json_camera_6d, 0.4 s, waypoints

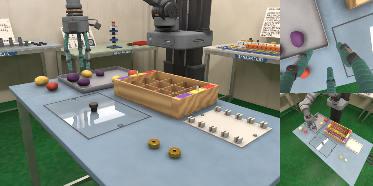R -248 -112 1015, 3 95 31, 90 11 -42, 66. Base. Camera 336, 0 -95 -32
{"arm": {"position": [-0.248, -0.112, 1.015], "rotation": [0.437, -0.287, 0.852, 0.899, 0.110, -0.424], "gripper": 0.066}, "base": [0.000, 0.000, 0.000]}

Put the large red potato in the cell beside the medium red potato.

{"arm": {"position": [-0.393, -0.093, 1.073], "rotation": [0.520, -0.263, 0.813, 0.854, 0.159, -0.495], "gripper": 0.066}, "base": [0.000, 0.000, 0.000]}
